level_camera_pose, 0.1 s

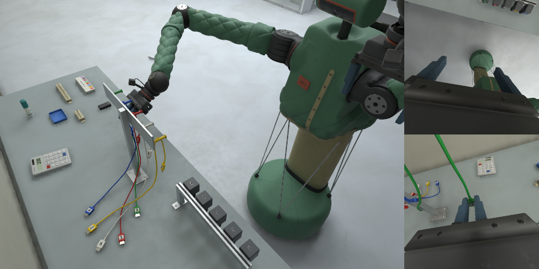R -318 753 868, -69 50 -53, -61 0 79, 14. L 356 351 462, 0 100 0, -59 0 80, 110. Base. Camera 901, 0 70 72, 100 -1 0
R420688467431550447439500579014 L589588365500600500441500580110 B500500500

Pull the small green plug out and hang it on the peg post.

R420688467431550447439500579008
